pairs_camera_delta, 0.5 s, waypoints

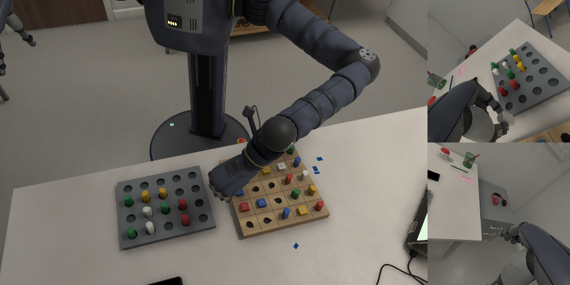R -477 -210 757, -1 63 78, -30 74 -60, 96, tips 15 -12 123, 21 106 124, 4 106 125, -13 107 122, -28 104 102. L 25 121 774, -2 63 78, 94 -26 23, 5, tips 15 -31 124, 16 -58 126, 6 -45 63, -10 -42 56, -22 -42 51. Camera 1526, 1 -63 -78

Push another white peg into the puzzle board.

R: position x=+0 y=+0 z=+0 rotation rx=+0.0 ry=+0.0 rz=+0.1 | L: position x=+131 y=-8 z=+18 rotation rx=+0.1 ry=-5.3 rz=-7.1 grip=-5 thumb thumb_x=+1 thumb_y=-14 thumb_z=-4 index index_x=+2 index_y=+15 index_z=-6 middle middle_x=+0 middle_y=+0 middle_z=+0 ring ring_x=+0 ring_y=+0 ring_z=+0 little little_x=+0 little_y=+0 little_z=+0
